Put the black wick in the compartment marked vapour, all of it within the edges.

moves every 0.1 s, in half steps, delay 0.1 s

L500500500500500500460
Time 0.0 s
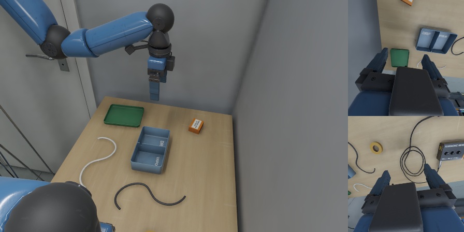C542 R478615271500600500481500402094e403576293 L496615405500600500481500402094e420580410

L495502481500494498460
L486506451499486496460
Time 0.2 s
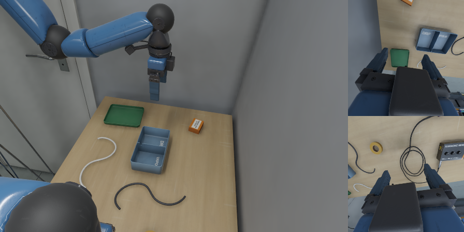C542 R478615271500600500481500402094e403576293 L496615405500600500481500402094e420580410

L479510423498480498500
L474514404500480502460
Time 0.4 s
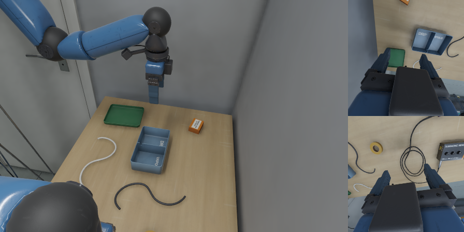C542 R478615271500600500481500402094e403576293 L494616398502600500488500401074e418581409

L471520398501480504469
L471524398500478502500
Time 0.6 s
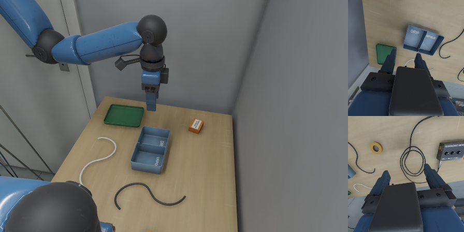C542 R478615271500600500481500402094e403576293 L491618387501600500495500400045e417581405

L473528400498478500500
L472532402498480500500
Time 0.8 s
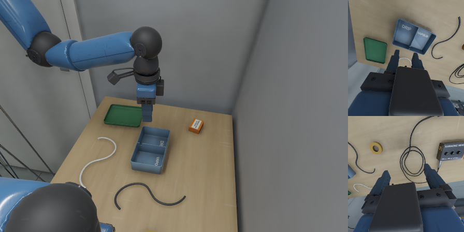C542 R478615270500600500481500402094e403576293 L488621375500600501504500400036e415582401

L472538404500480500500
L473544406500478500500
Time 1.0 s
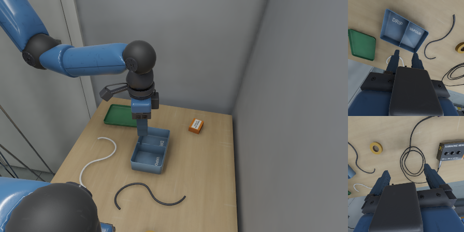C542 R478615271500600500481500402094e403576293 L485625365500600501512501401036e414582397

L475552410498478500500
L478562415498480500500
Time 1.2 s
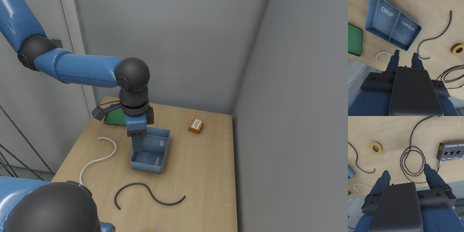C542 R478615271500600500481500402094e403576293 L483630354500600501520501402036e413581393

L481560432498480500500
L487550455498482500500
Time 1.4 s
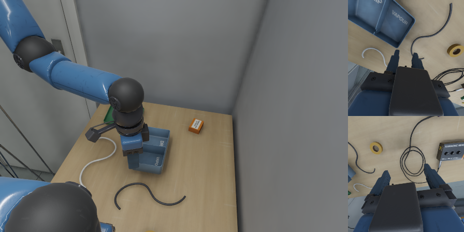C542 R478615271500600500481500402094e403576293 L480637345500600501528501404036e413580390

L494532477498488500500
L497512491
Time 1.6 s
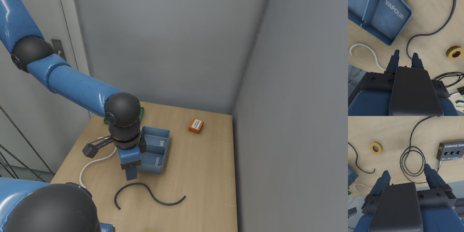C542 R478615270500600500481500402094e403576293 L479642341500600501534501406036e414579387

hold
hold
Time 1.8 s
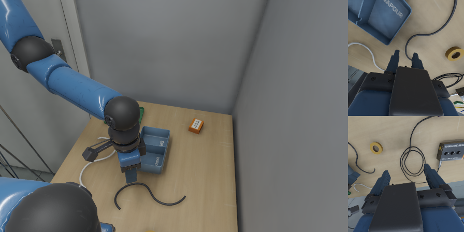C542 R478615271500600500481500402094e403576293 L479643341500600500535500406036e414579387

L500504500
L500528500
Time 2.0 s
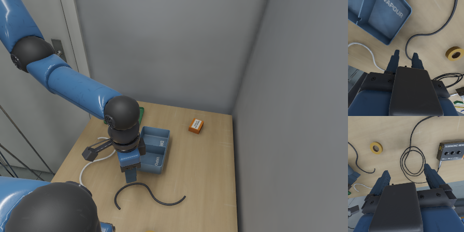C542 R478615271500600500481500402094e403576293 L479643341500600500535500406036e414579387

L502552498
L502556500
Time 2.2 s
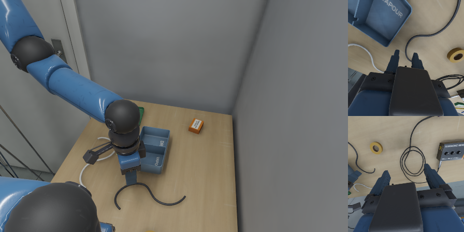C542 R478615271500600500481500402094e403576293 L479646341500600500535500406036e414579387

L500546500
L498532500
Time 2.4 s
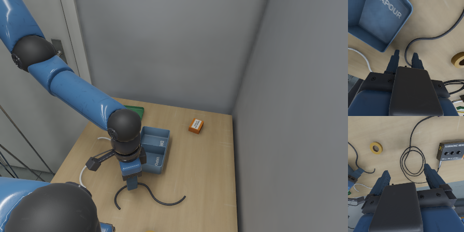C542 R478615271500600500481500402094e403576293 L479653341500600500535500406036e415578386

L498520500
hold
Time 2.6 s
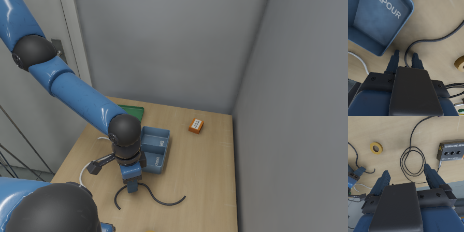C542 R478615271500600500481500402094e403576293 L479656340500600500535500406036e416577385

hold
hold
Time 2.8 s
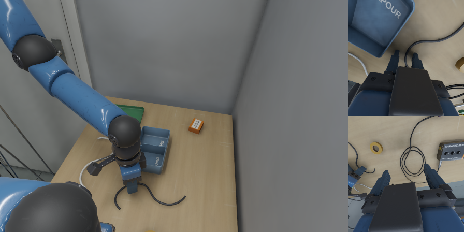C542 R478615271500600500481500402094e403576293 L479657340500600500535500406036e416577385

hold
L500500500500502500464
hold
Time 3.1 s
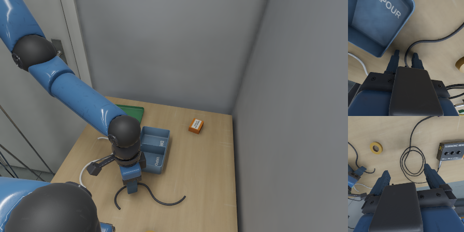C542 R478615271500600500481500402094e403576293 L479657340500600500535500406036e416577385

L500500500500500500500
hold
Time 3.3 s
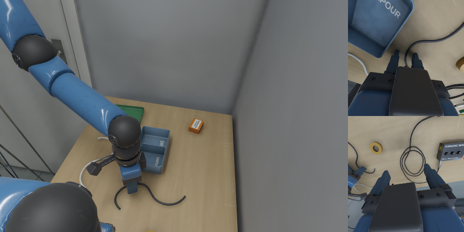C542 R478615271500600500481500402094e403576293 L479657340500600500534500406036e416577385

hold
hold
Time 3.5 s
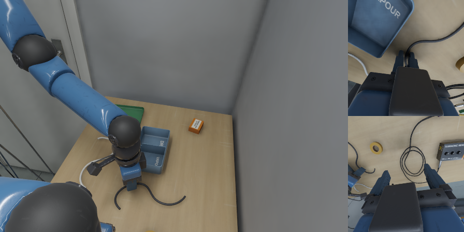C542 R478615271500600500481500402094e403576293 L479657340500600500534500406009e416577385

hold
hold
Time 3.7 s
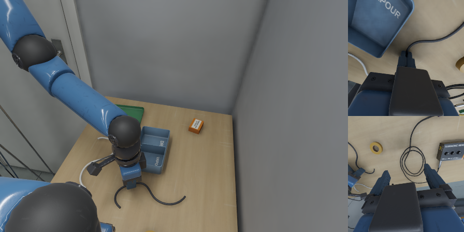C542 R478615271500600500481500402094e403576293 L479657340500600500534500406005e416577385

L500486500
L500460500
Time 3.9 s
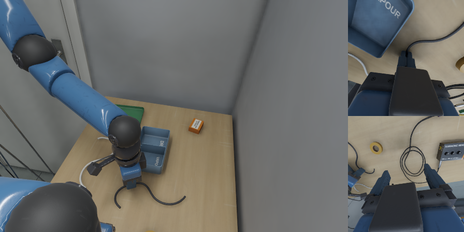C542 R478615271500600500481500402094e403576293 L479657340500600500534500406005e416577385

L500436500
L500420502500498500500
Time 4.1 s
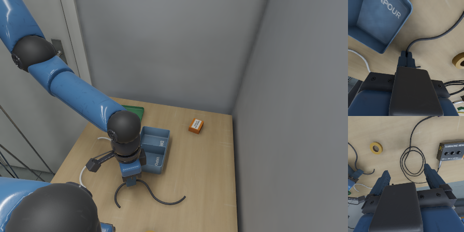C542 R478615271500600500481500402094e403576293 L479651340500600500534500406005e415578386

L500412502
L500408500502496500500
